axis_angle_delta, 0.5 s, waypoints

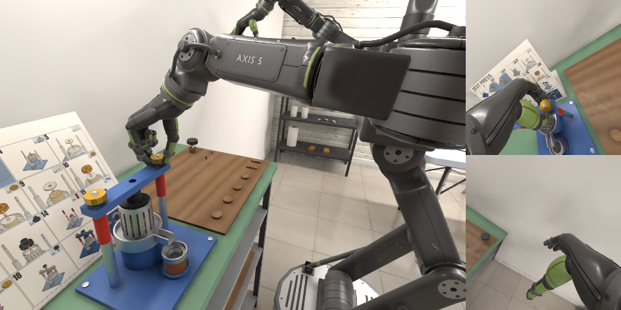R 548 -219 415, 0 0 -100, 100 0 0, 96, tips 15 -12 123, 21 106 124, 4 106 125, -13 107 122, -28 104 102. L 489 452 203, -1 0 -100, -99 -14 1, 19, tips 15 -32 124, 24 -68 125, 6 -64 125, -10 -40 58, -21 -40 52. Base. Camera 193 816 416, 32 -85 -41, -93 -37 4

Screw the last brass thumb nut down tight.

right position: 0.0 -0.1 0.0; rotation: 0.95 0.06 -0.32 0.1
left position: 0.2 0.0 0.0; rotation: -0.02 0.00 -1.00 47.7; gripper: 0.4; thumb: 0.4 -3.1 -1.4; index: -0.3 1.7 -0.5; middle: -0.1 1.6 -0.7; ring: 0.0 -0.1 -0.1; little: 0.0 -0.1 -0.1
base: 0.0 0.0 0.0
